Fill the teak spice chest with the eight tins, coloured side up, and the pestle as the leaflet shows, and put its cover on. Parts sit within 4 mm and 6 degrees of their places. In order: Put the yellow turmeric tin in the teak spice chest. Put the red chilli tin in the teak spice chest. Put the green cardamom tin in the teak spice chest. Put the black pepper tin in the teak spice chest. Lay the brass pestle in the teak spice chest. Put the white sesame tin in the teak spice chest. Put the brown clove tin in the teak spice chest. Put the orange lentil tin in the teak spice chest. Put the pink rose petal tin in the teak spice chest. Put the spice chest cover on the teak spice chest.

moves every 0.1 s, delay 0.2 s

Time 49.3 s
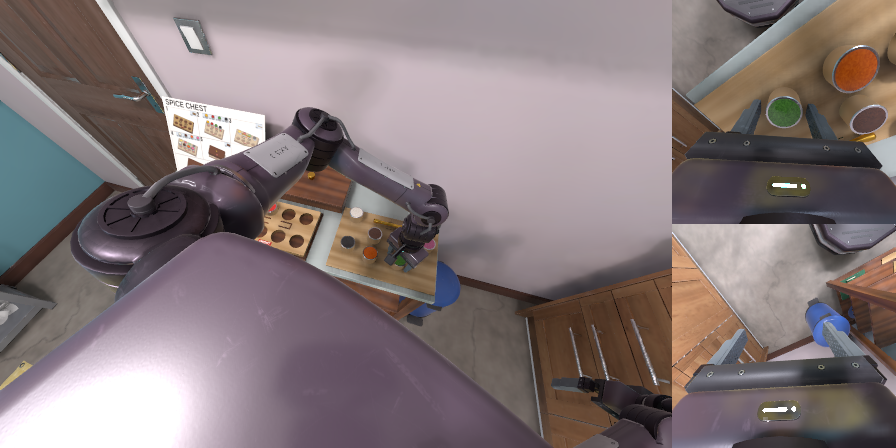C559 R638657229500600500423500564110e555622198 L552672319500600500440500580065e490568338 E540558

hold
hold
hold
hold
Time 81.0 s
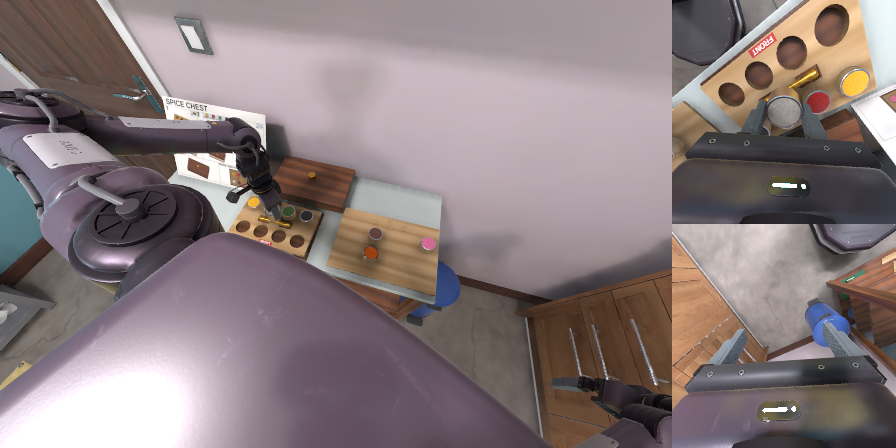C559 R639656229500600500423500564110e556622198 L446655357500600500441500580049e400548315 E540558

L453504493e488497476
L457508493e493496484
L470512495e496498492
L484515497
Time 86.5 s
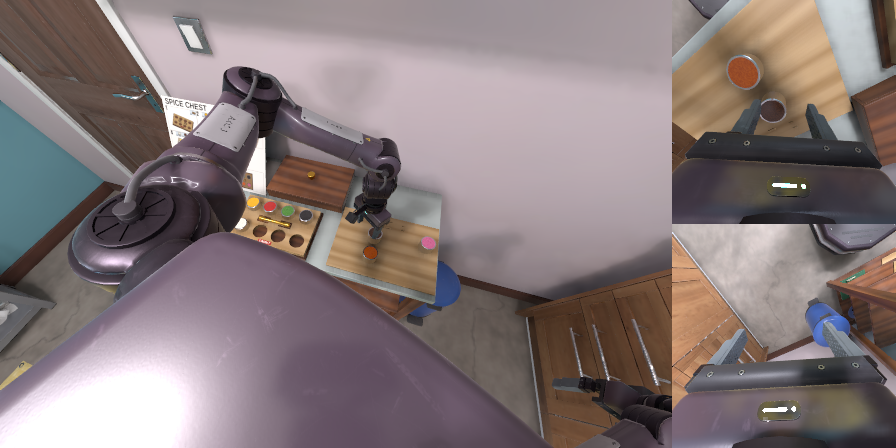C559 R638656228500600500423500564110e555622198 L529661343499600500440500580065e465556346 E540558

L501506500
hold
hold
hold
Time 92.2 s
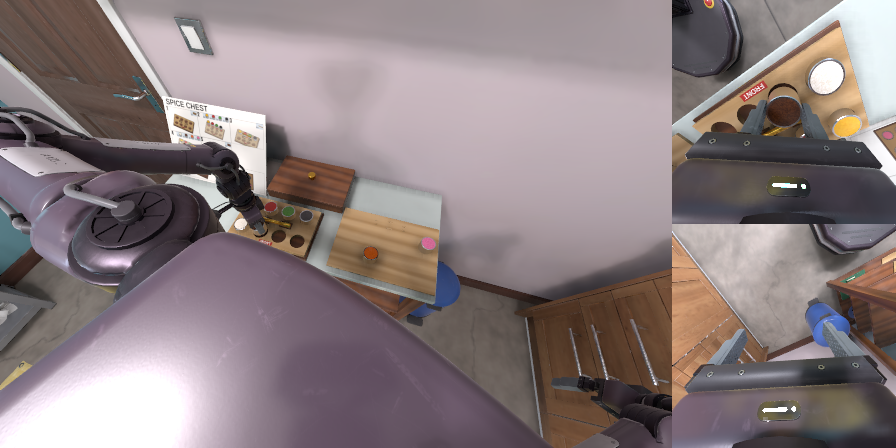C559 R639657229500600500423500564110e556622198 L434665349500600500440500580049e395548306 E540558

hold
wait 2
L501499498
hold
hold
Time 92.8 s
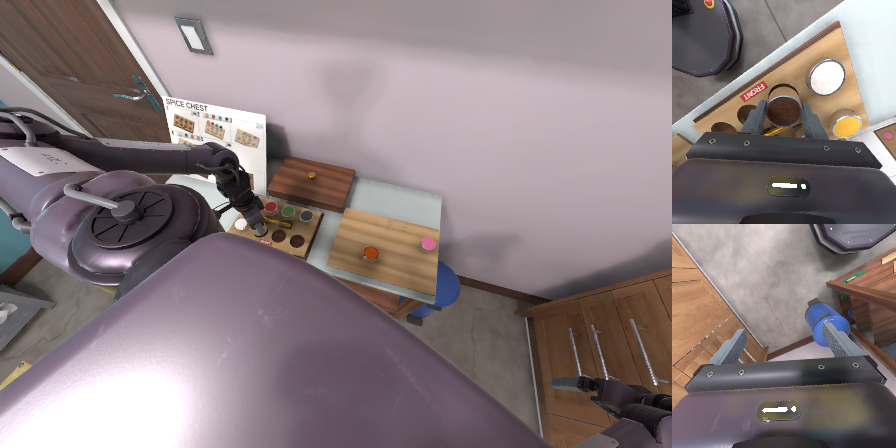C559 R639657229500600500423500564110e556622198 L434665349500600500440500580049e395548306 E540558

hold
L500502499
L500507499
L500510499
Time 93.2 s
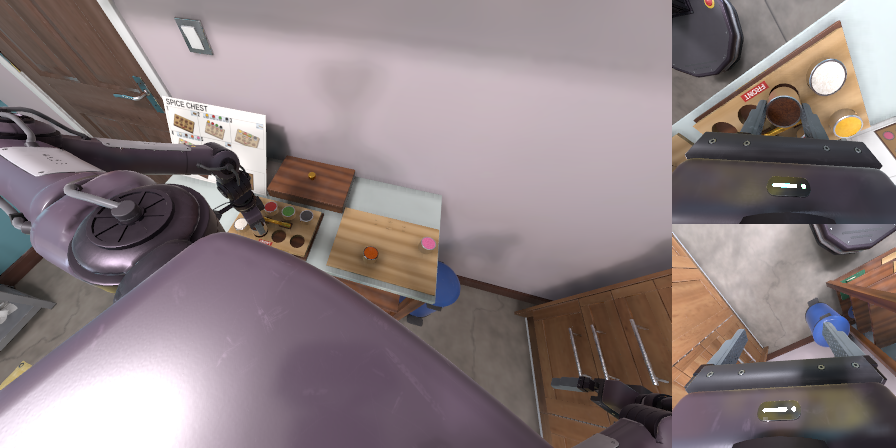C559 R639657229500600500423500564110e556622198 L435665349500600500440500580049e395548307 E540558

L500510499
L500508499
L500506499500500500513
L500503499e503498507
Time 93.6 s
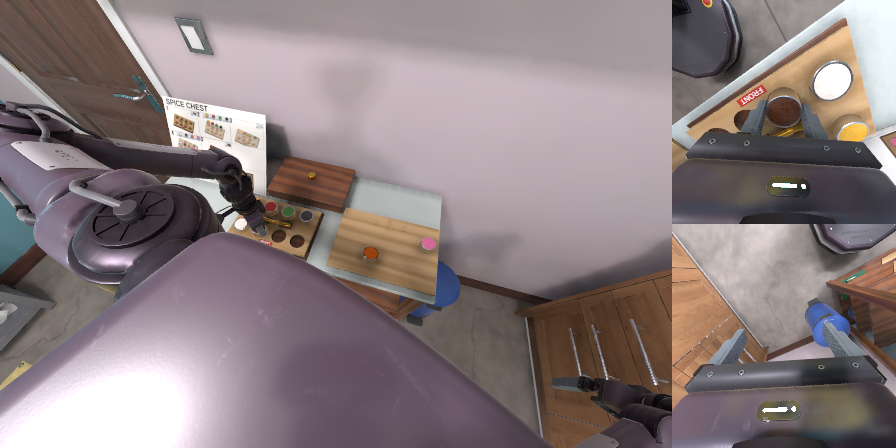C559 R639657229500600500423500564110e556622198 L434670349500600500440500580049e397549309 E540558

Le502497505
hold
hold
hold
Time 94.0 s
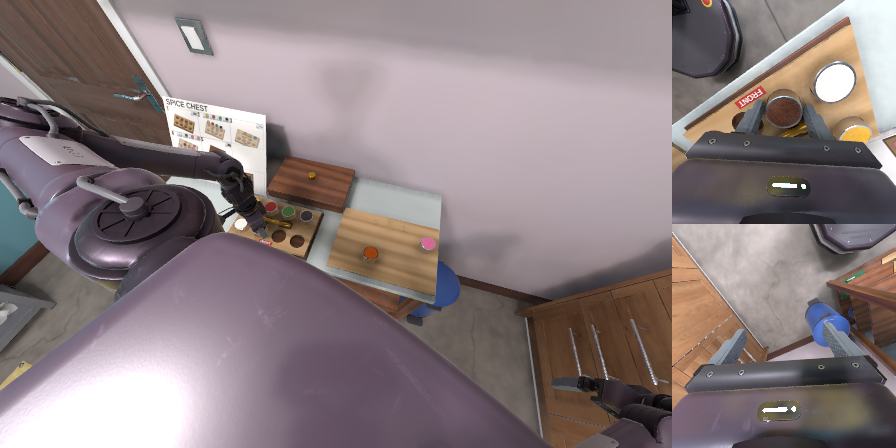C559 R639657229500600500423500564110e556622199 L434671349500600500440500580058e398548312 E540558

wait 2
L500491498
L501482498500500500503
L505479498
L510481496
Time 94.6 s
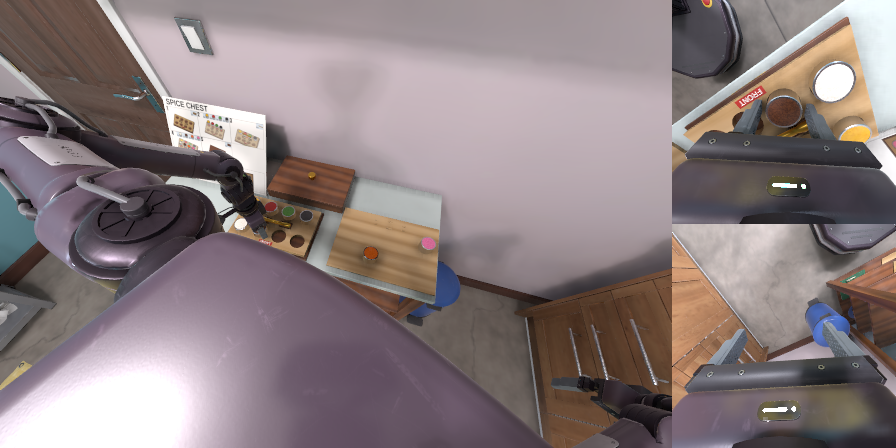C559 R639657229500600500423500564110e556622198 L434670349500600500440500580062e397548311 E540558

L523485493
L537489490
L545493488
L549496487
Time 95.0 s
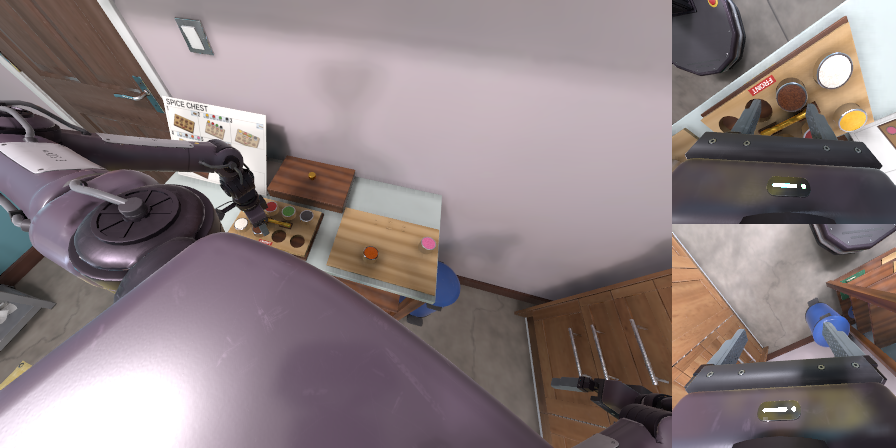C559 R639657229500600500423500564110e557622199 L440662347500600500440500580065e396547308 E540558

L549498486
L550499486
L550500486
L549500486e538506534
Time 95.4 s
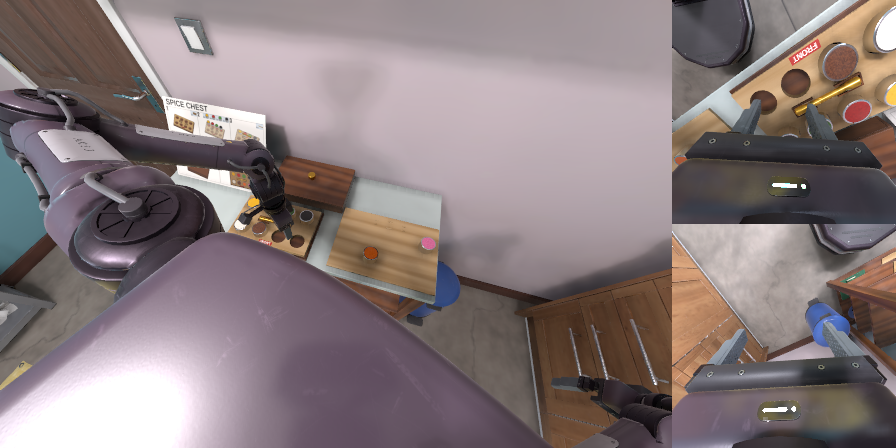C559 R639657229500600500423500564110e556622198 L458660343500600500440500580065e403549320 E540558

L549499486e543505532
L549498487e545505529
L549499486e548507525
L550499487e550506522
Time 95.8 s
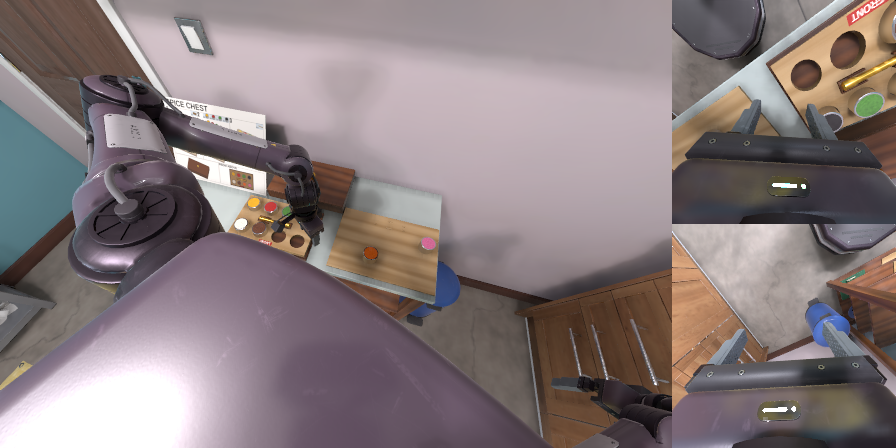C559 R639657229500600500423500564110e556622198 L480661337500600500440500580065e420552334 E540558

L550499487
L549499487
L548501486
L546502487
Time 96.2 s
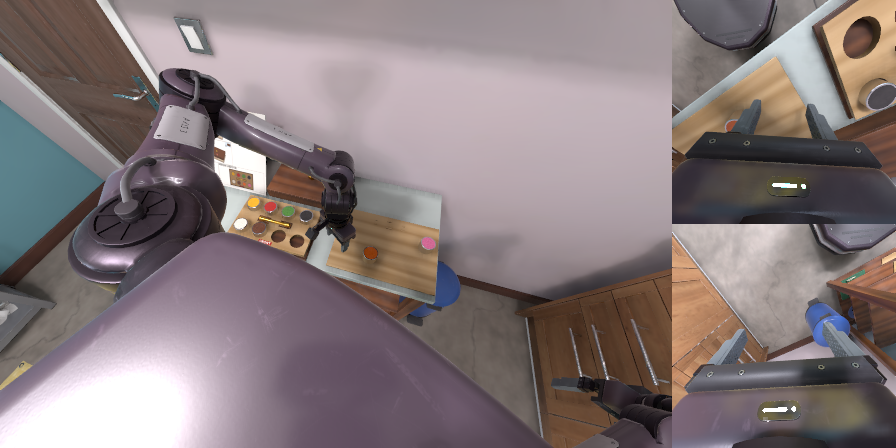C559 R639656229500600500423500564110e556622198 L505660331500600500440500580065e442555344 E540558

L538505489
L529508492e534506498
L516510495
L505510498501500499500
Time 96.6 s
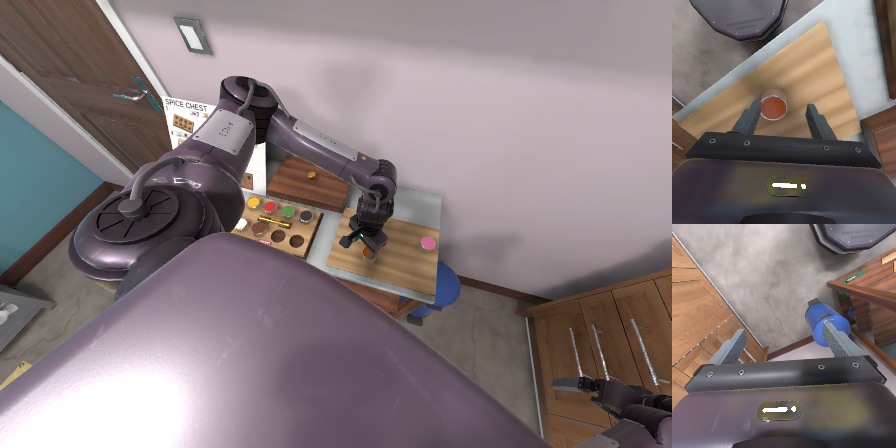C559 R638657228500600500423500564110e555622198 L525662326499600500440500580065e462559346 E540558

L500506500
L499501500
hold
hold
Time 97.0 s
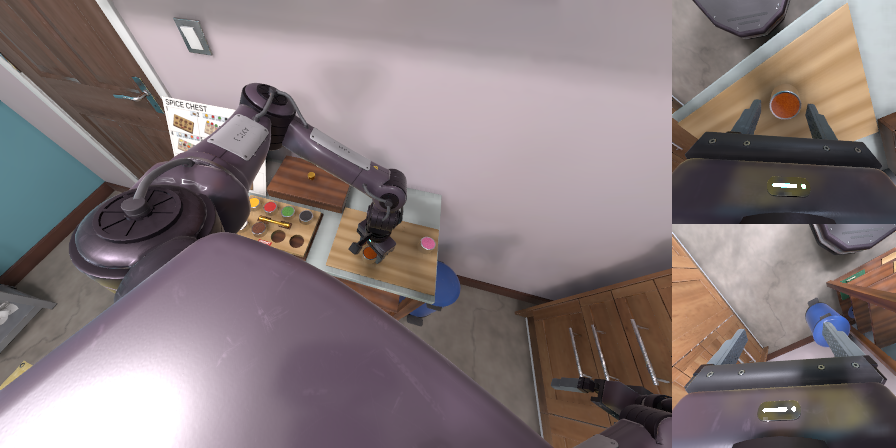C559 R638657228500600500423500564110e555622198 L529666324500600500440500580065e468561345 E540558

hold
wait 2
L498499500
hold
hold
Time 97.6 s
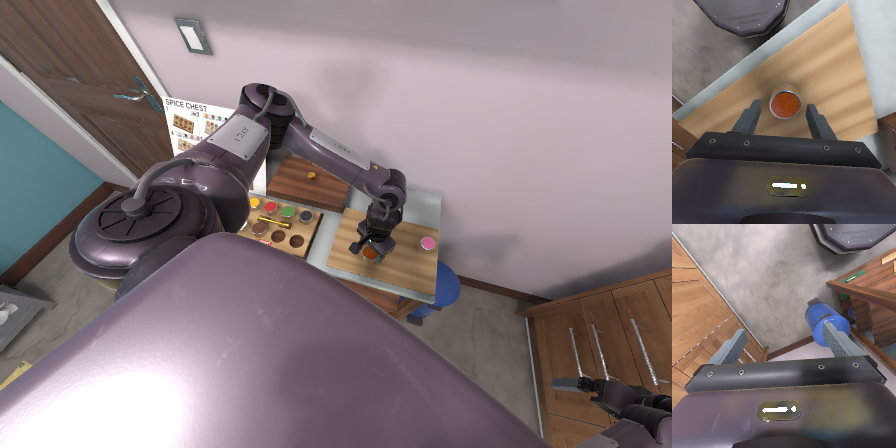C559 R638657228500600500423500564110e555622198 L530666324500600500440500580065e468561345 E540558

hold
L500507501
L500513501
L499514501
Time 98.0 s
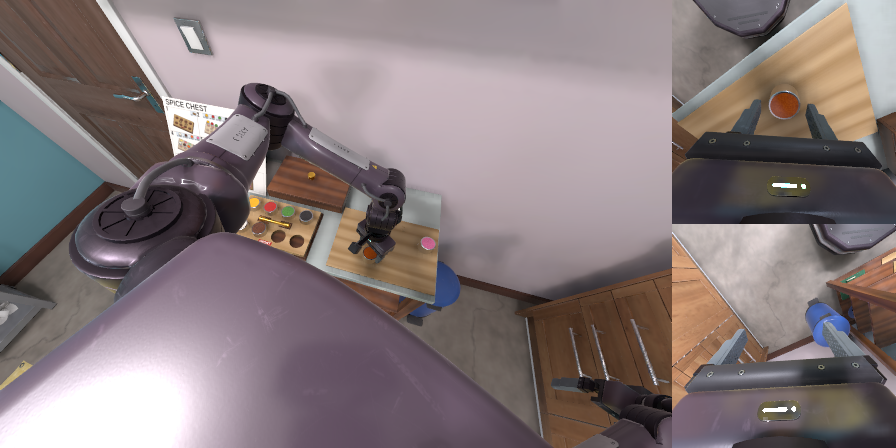C559 R638657228500600500423500564110e555622198 L529666325500600500440500580065e467561345 E540558

L499512501
L499507500
hold
hold
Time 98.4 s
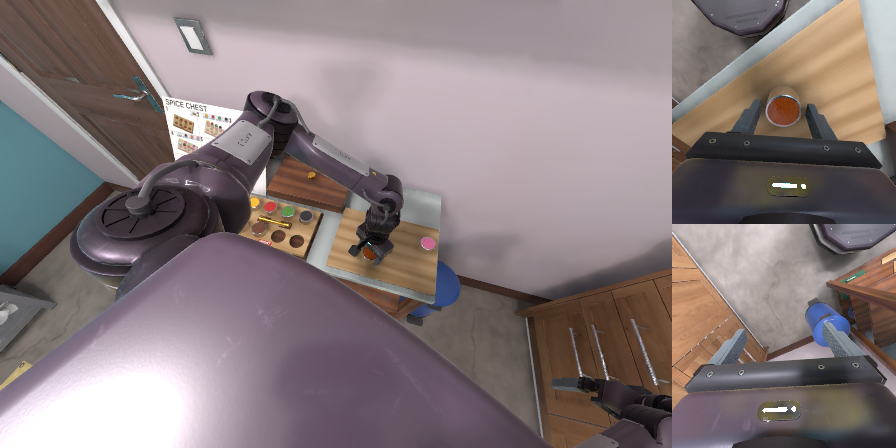C559 R638657228500600500423500564110e555622198 L529672325500600500440500580065e469564344 E540558

L499499499500500500476
hold
hold
hold
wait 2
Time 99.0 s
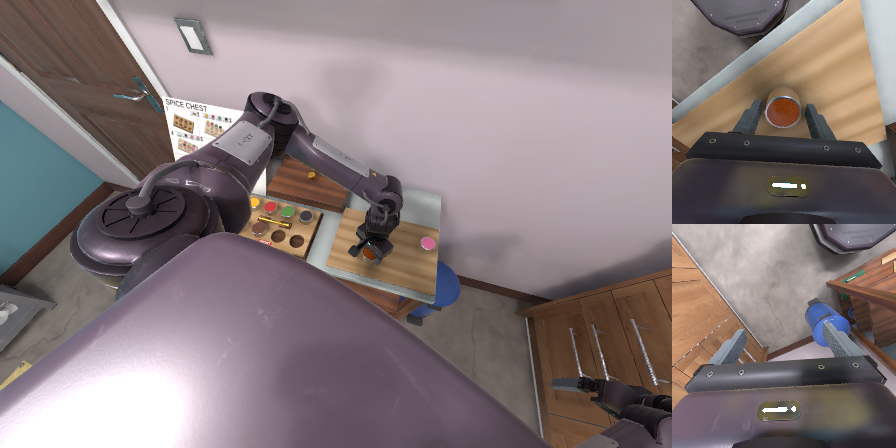C559 R638657228500600500423500564110e555622198 L529672325500600500440500580063e469564344 E540558

hold
hold
L500490499
L499480500
L497473501
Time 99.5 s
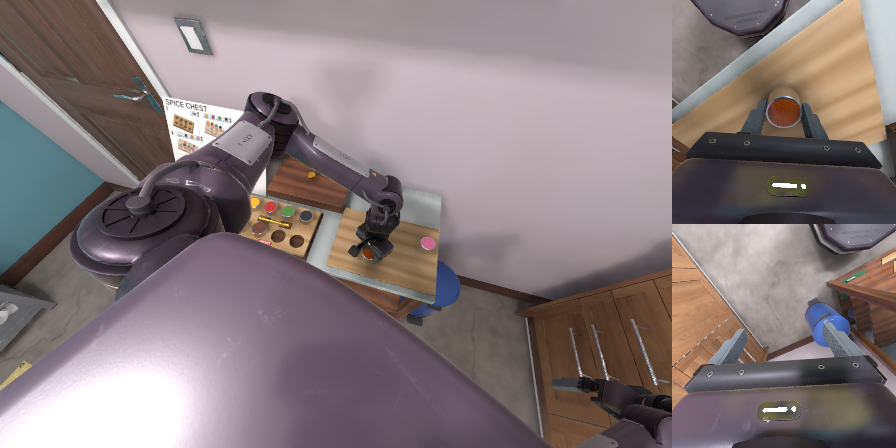C559 R638657228500600500423500564110e555622198 L529672325500600500440500580049e469564344 E540558

L493470501e490483504
L481473503e480482504
L468479506
L456487509
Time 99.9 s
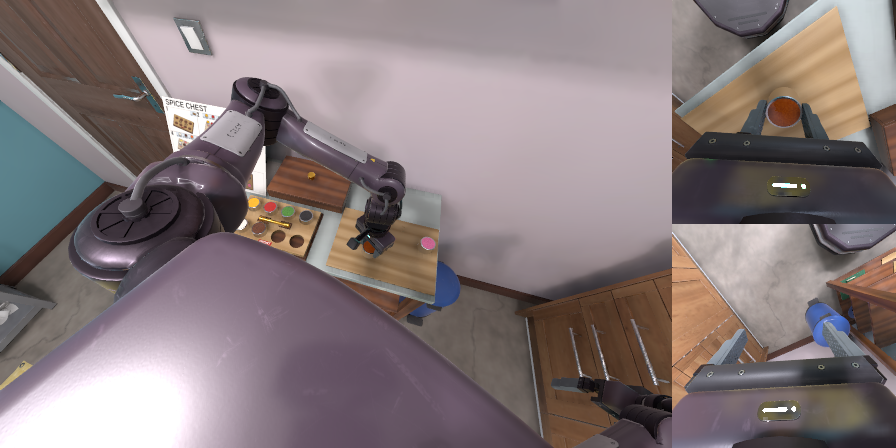C559 R638657228500600500423500564110e555622198 L528662325500600500440500580049e465559346 E540558

L450494511
L447498511
L447499511
L448499511
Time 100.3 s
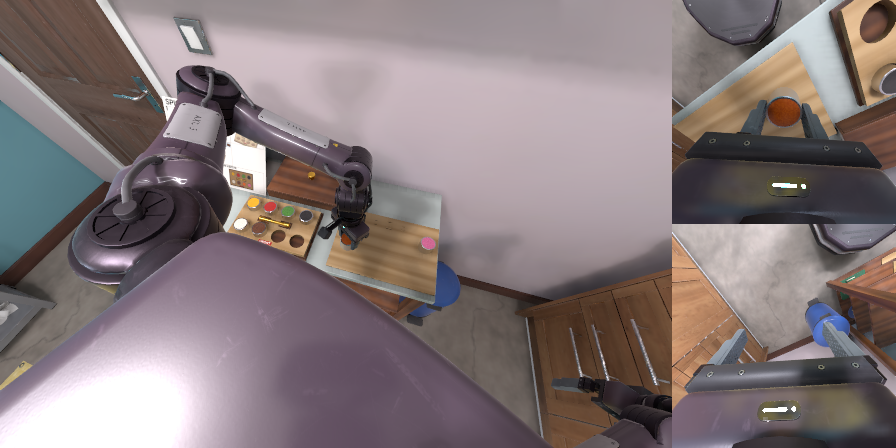C559 R638656228500600500423500564110e556622198 L508655330500600500440500580049e446554345 E540558

L449499511
L448500511
L448500511
L448500511
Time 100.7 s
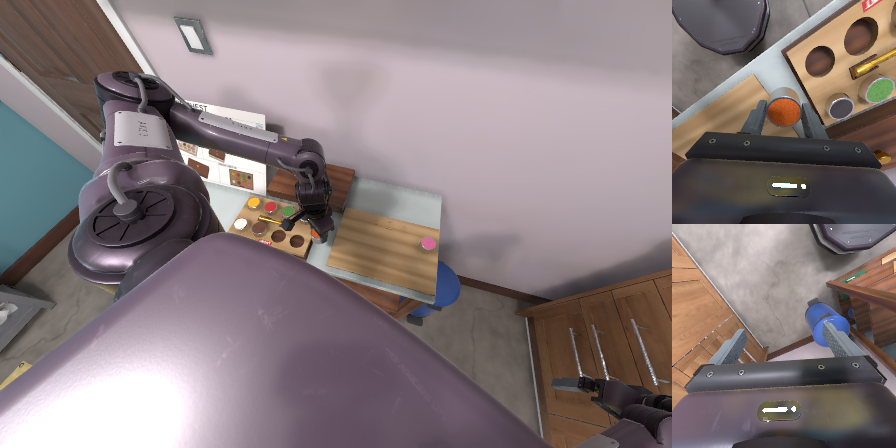C559 R639656229500600500423500564110e556622198 L485655336500600500440500580049e422552335 E540558

L450500510
L453504510
L458508509
Re501499500 L470512506e491500487
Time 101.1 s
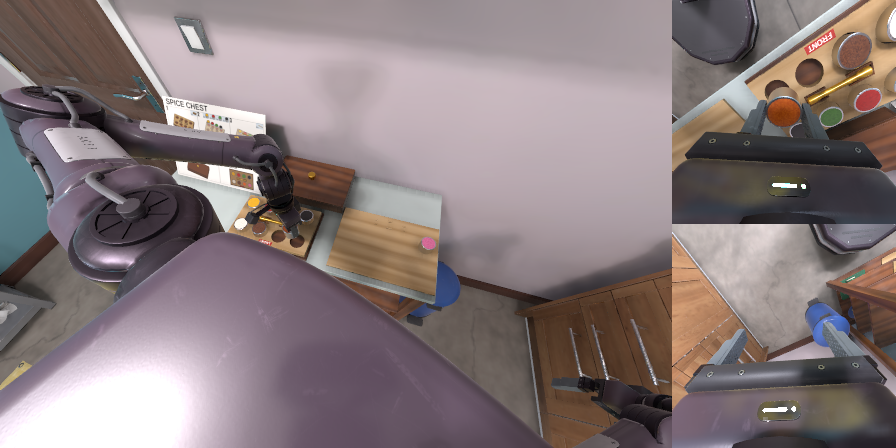C559 R639656229500600500423500564110e556622198 L465655340500600500440500580049e404549320 E540558

L483515503e498502497
L494515501e504502505
L498513499
L500507499
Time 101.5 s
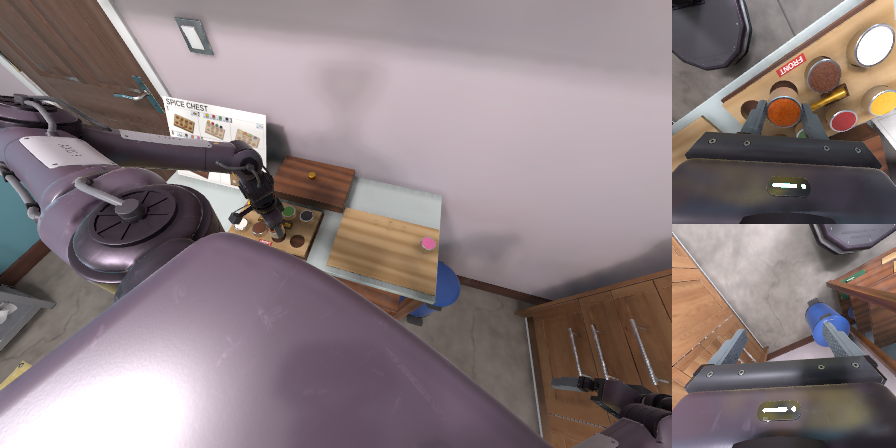C559 R639656229500600500423500564110e557622199 L452661344500600500440500580049e399548313 E540558

hold
hold
hold
hold
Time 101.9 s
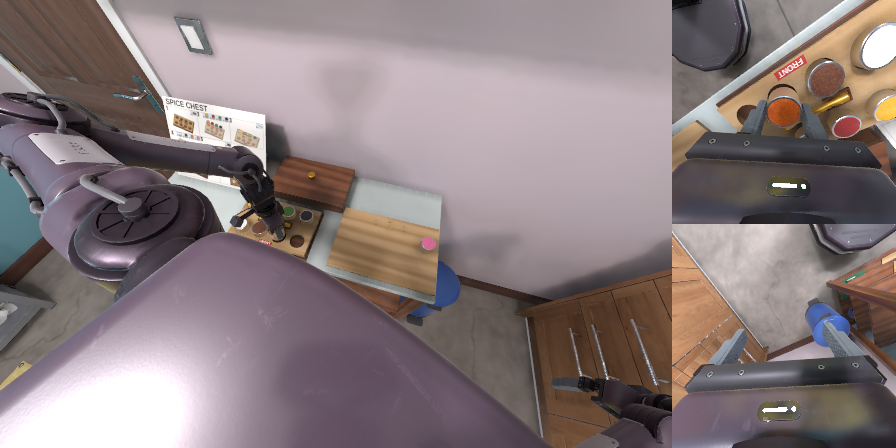C559 R639656229500600500423500564110e556622198 L451665344500600500440500580049e400549315 E540558

L501499498
L502499498
hold
hold
hold
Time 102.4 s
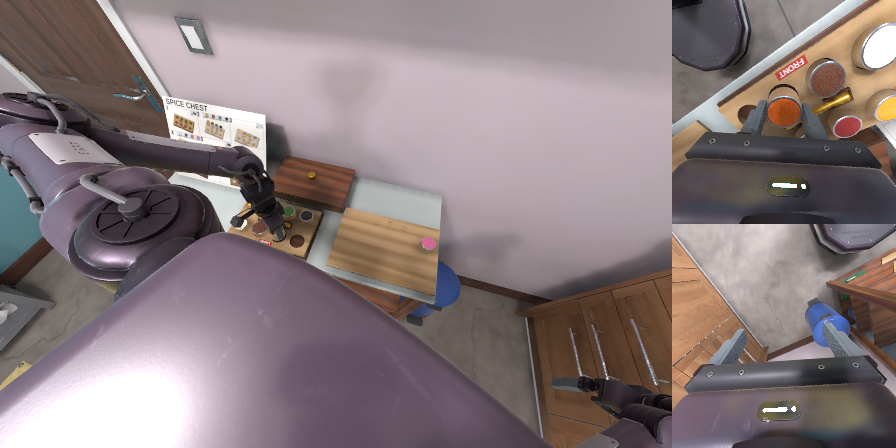C559 R639656229500600500423500564110e556622198 L451665344500600500440500580049e400549315 E540558

L500503499
L500507499
L500509499
L499510499
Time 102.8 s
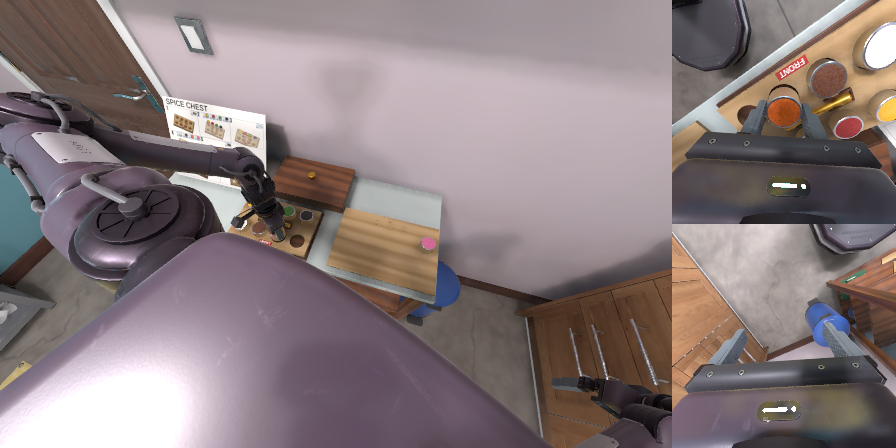C559 R639656229500600500423500564110e556622198 L451666344500600500440500580049e400549316 E540558

L499509499
L500507499500500500513
hold
hold
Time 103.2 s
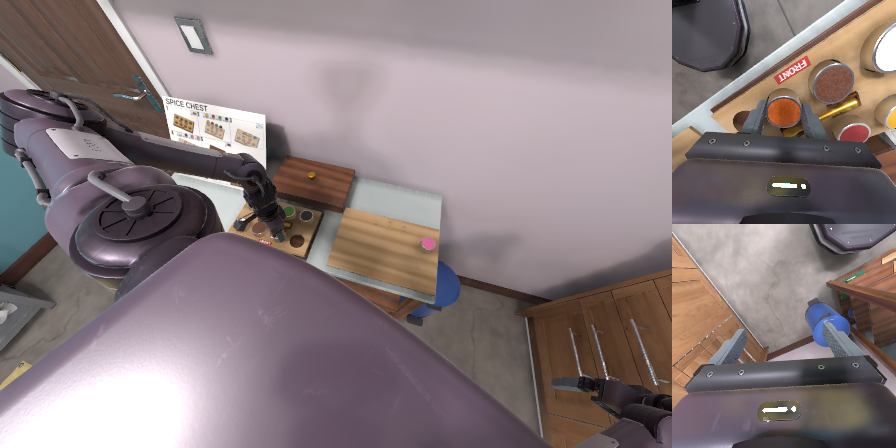C559 R639656229500600500423500564110e556622198 L451671344500600500440500580049e402549318 E540558

hold
hold
hold
L500490498
L501482498500500500503
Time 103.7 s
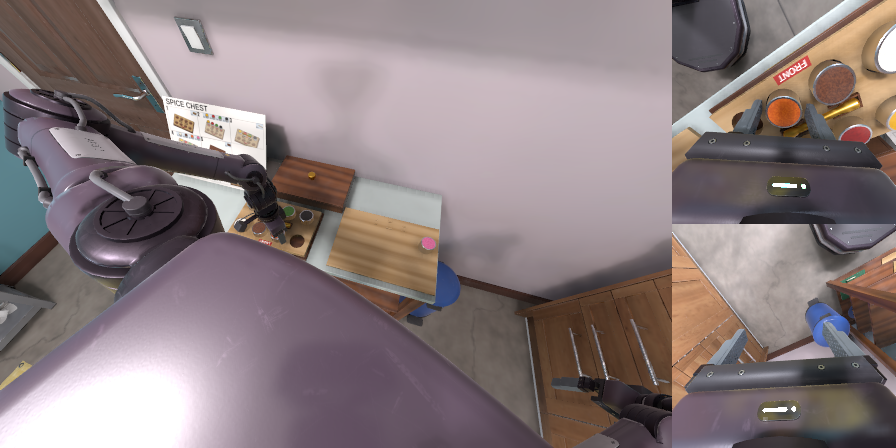C559 R639656229500600500423500564110e556622198 L451671344500600500440500580062e403550319 E540558

L506479499
L513481498
L527485497
L542490497
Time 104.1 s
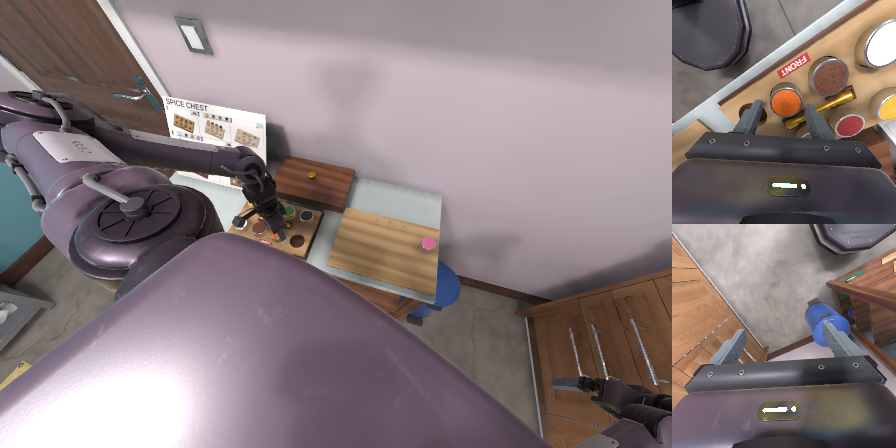C559 R639656229500600500423500564110e556622198 L452665344500600500440500580062e401549316 E540558

L550494496
L553497495e539505537
L553499495e544503536
L553499496
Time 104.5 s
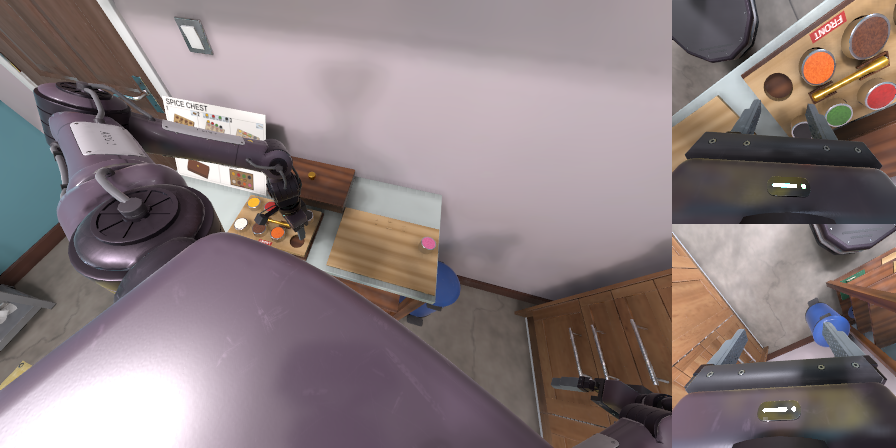C559 R639656229500600500423500564110e556622198 L472660342500600500440500580065e409550325 E540558

L552499494
L553499494
L553499494
L553499495
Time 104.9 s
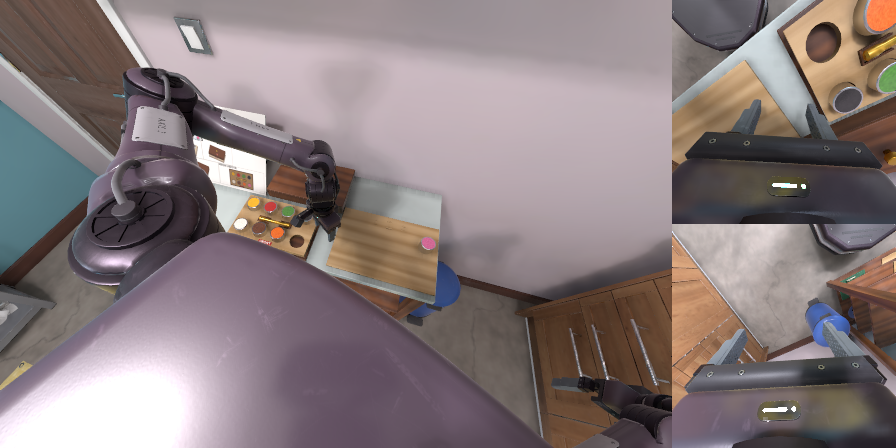C559 R639656229500600500423500564110e556622198 L495660340500600500440500580065e429552339 E540558

L553499495e555503510
L553499495
L553499496
L552499496
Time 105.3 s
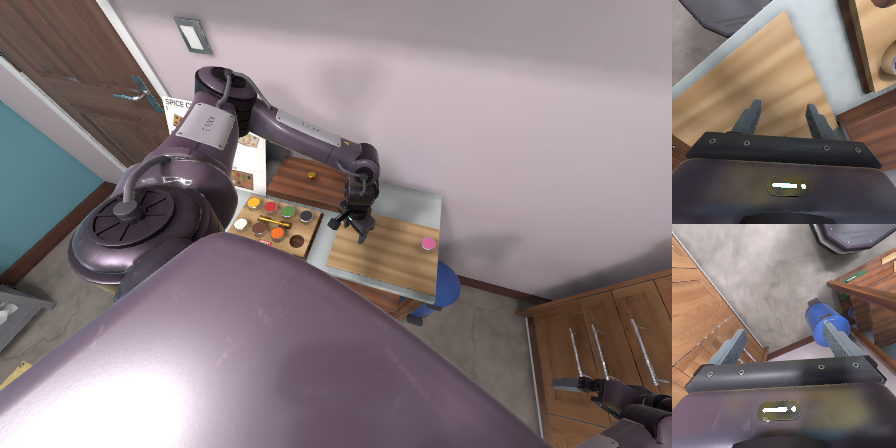C559 R639657228500600500423500564110e556622198 L519660338500600500440500580065e452555346 E540558

L552499495
L553499495
L553499496e551502485
L552499496
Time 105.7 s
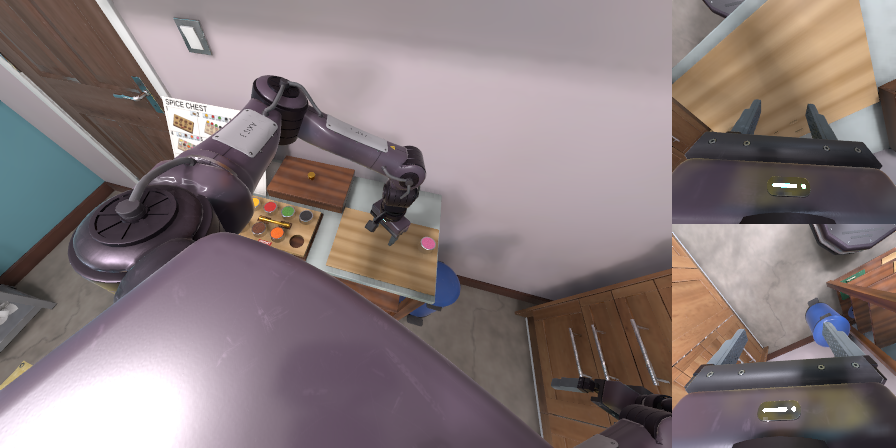C559 R638657228500600500423500564110e555622198 L543660337500600500440500580065e474558345 E540558

L551499496
L549501495
L542505496
L532508498
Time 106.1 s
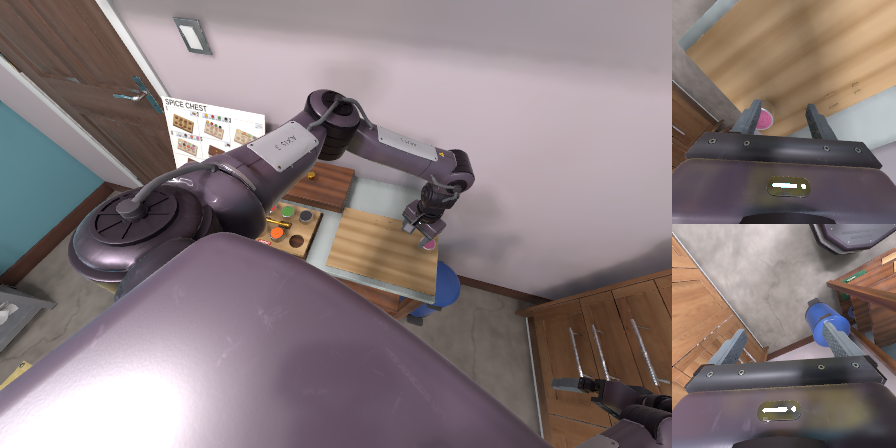C559 R638656228500600500423500564110e555622198 L566660335499600499440500580065e497559336 E540558

L518509500
L506510500501500499500
hold
L498501500
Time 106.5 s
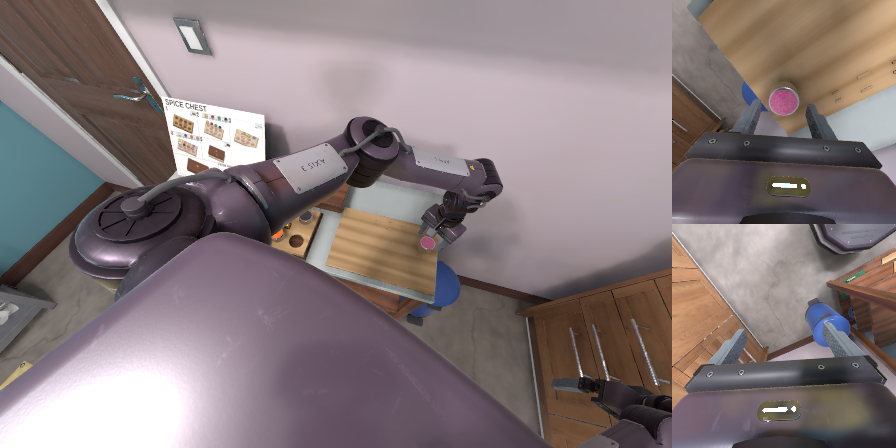C559 R638657228500600500423500564110e555622198 L579664334499600500440500580065e512563324 E540558

hold
hold
hold
hold
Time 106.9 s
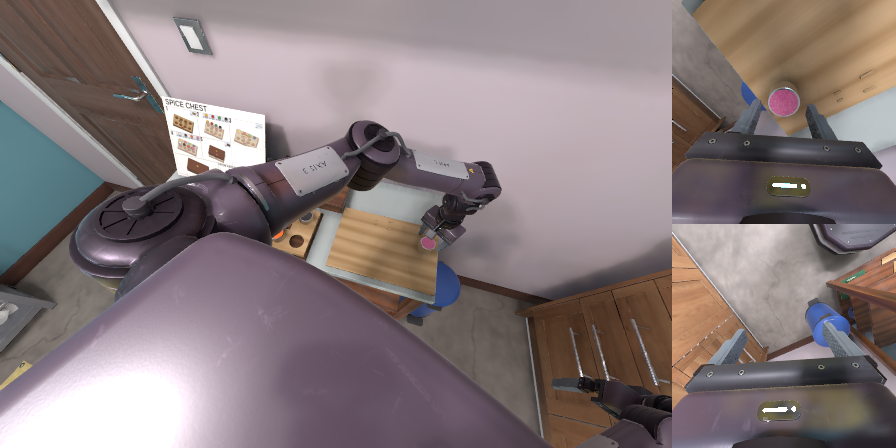C559 R638656228500600500423500564110e555622198 L579666334500600500440500580065e513564323 E540558

L496499500
L495500500
hold
hold
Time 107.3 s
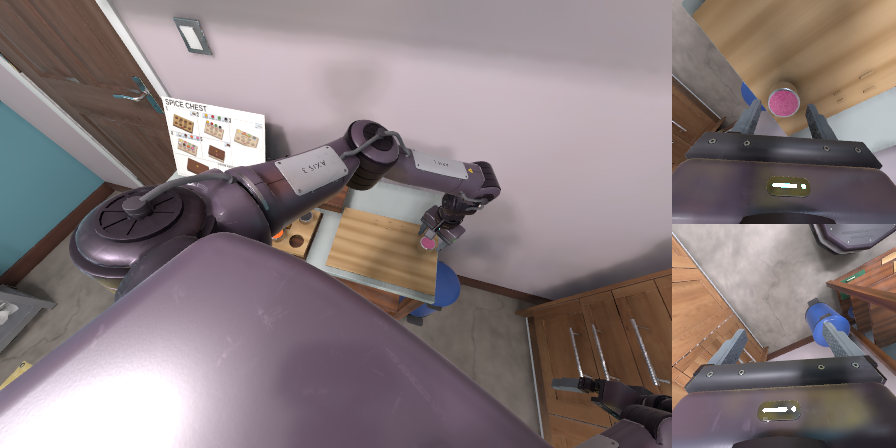C559 R638657228500600500423500564110e555622198 L579666334500600500440500580065e512564323 E540558

L498506500
L498513499
L498514498
L499511499
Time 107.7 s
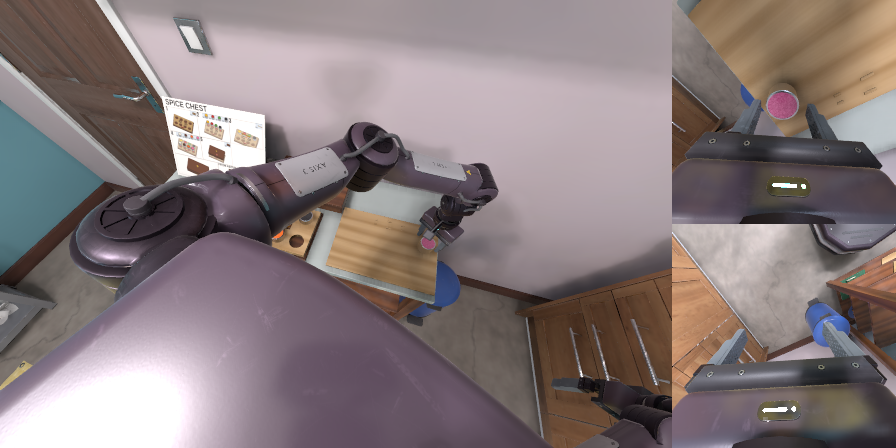C559 R638657228500600500423500564110e555622198 L578668334500600500440500580065e512565323 E540558

L498506500
hold
hold
L498499499500500500476
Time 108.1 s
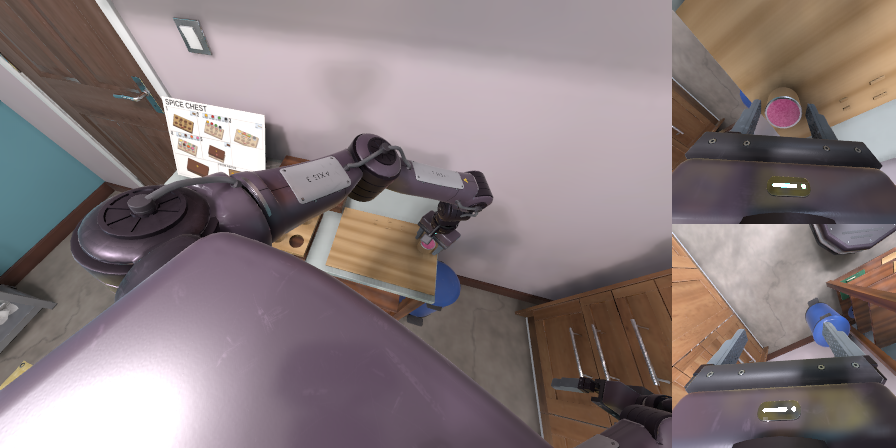C559 R638657228500600500423500564110e555622198 L578672334500600500440500580065e513569320 E540558

hold
hold
hold
hold
hold
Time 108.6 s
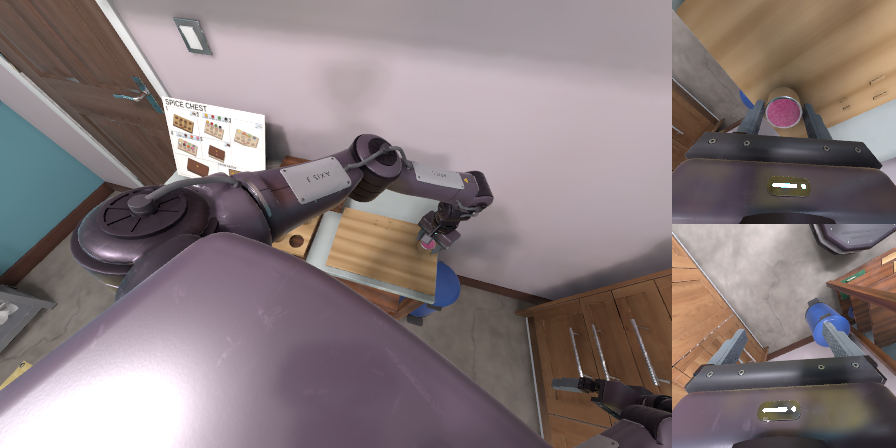C559 R638657228500600500423500564110e555622198 L579672334500600500440500580049e514569320 E540558

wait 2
L497490500
L497481500
L496473500e495482511
L492470499
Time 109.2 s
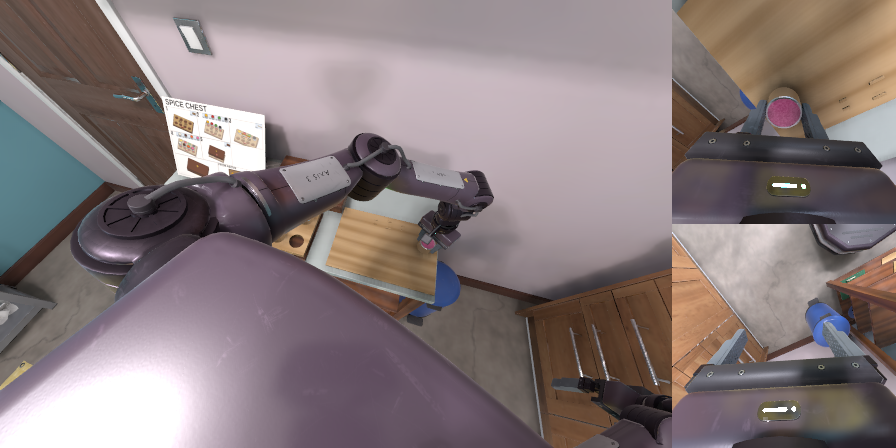C559 R638657228500600500423500564110e555622198 L578671334500600500440500580049e513568321 E540558

L481473500
L469479501
L458485502
L450492501
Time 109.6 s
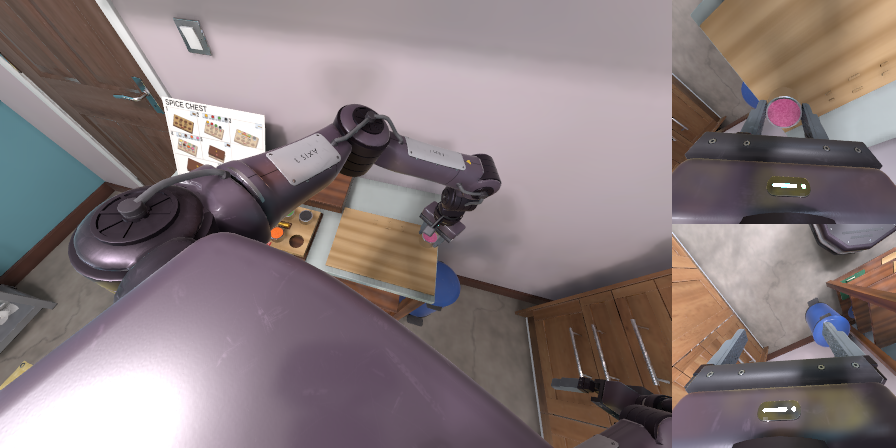C559 R638657228500600500423500564110e555622198 L576660334500600500440500580049e507560329 E540558

L448497501
L447499501e457496517
L448499501e457495513
L448499501e455496510
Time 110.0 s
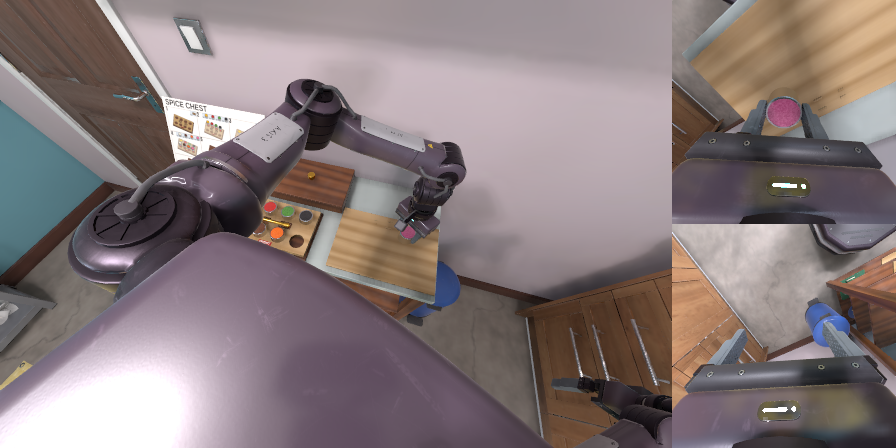C559 R638657228500600500423500564110e555622198 L555655335500600501440500580049e487557341 E540558

L448500501e453495507
L447500501
L448499502
L448500501
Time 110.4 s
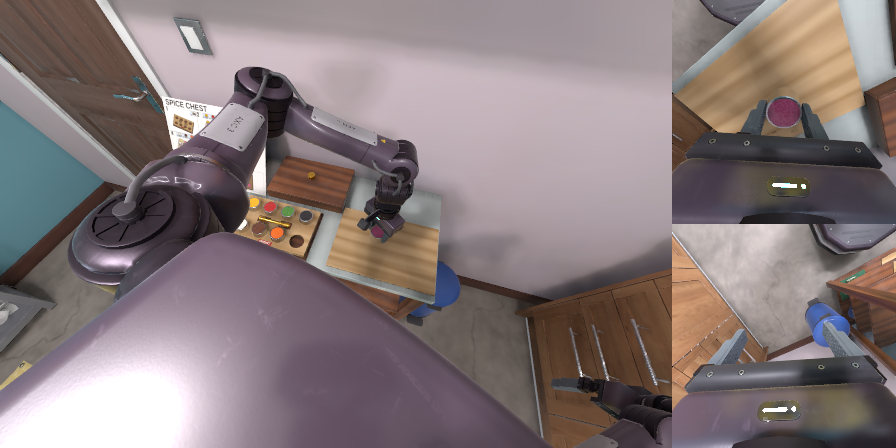C559 R638657228500600500423500564110e555622198 L532655336500600500440500580049e465555346 E540558

L448500501
L448499501
L448499501
L448500501
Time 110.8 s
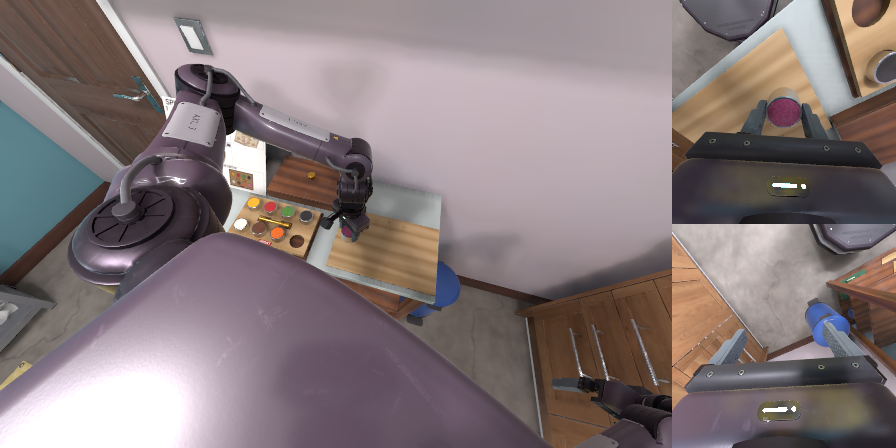C559 R639657228500600500423500564110e556622198 L509655337500600500440500580049e443553344 E540558

L449500501
L450501501
L453505501
L459508501
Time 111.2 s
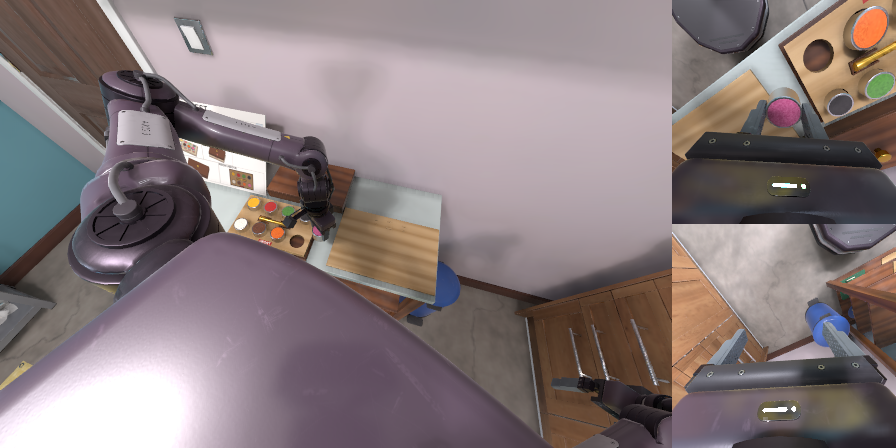C559 R639657228500600500423500564110e556622198 L486655338500600500440500580049e420552334 E540558

L472512500
L485516500
L494516500
L499513499
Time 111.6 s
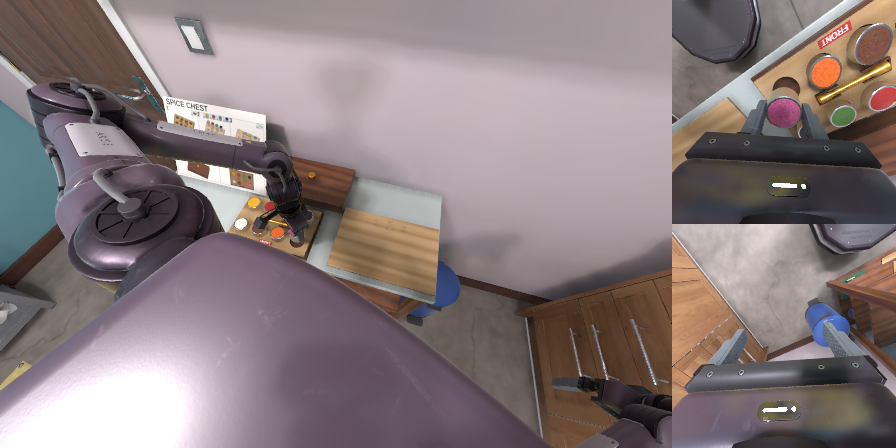C559 R639656229500600500423500564110e557622199 L469659338500600500440500580049e408550324 E540558

L501506499
hold
hold
hold
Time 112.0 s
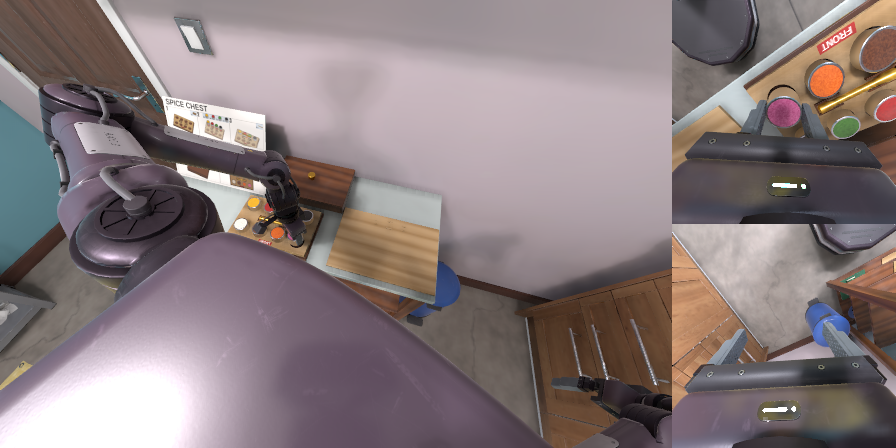C559 R639657229500600500423500564110e556622198 L467665339500600500440500580049e409551325 E540558

L500499499
hold
L501499499
L502499499
hold
